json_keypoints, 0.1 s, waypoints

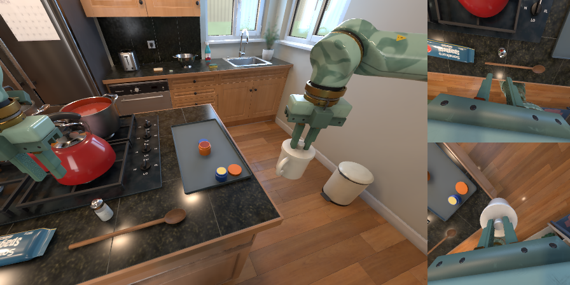R 410 -290 248, 0 0 -100, -34 -94 0, 20. L 413 287 249, -1 0 -100, 1 -100 0, 28. Base. Head -10 39. Camera 139 -16 508, 76 -13 -63, -17 -98 0
{"right": {"points": [410.3, -289.8, 367.7, 417.0, -271.4, 247.7, 403.5, -308.9, 247.8]}, "left": {"points": [414.0, 287.1, 369.3, 413.1, 262.9, 249.4, 412.7, 310.9, 249.3]}, "base": [0.0, 0.0, 0.000], "head": [-0.174, 0.681]}

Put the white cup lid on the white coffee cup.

{"right": {"points": [409.6, -288.2, 368.9, 413.0, -279.3, 248.9, 406.2, -298.1, 249.0]}, "left": {"points": [413.6, 288.4, 369.3, 413.0, 264.2, 249.3, 412.3, 312.2, 249.2]}, "base": [-0.1, -2.8, -0.043]}
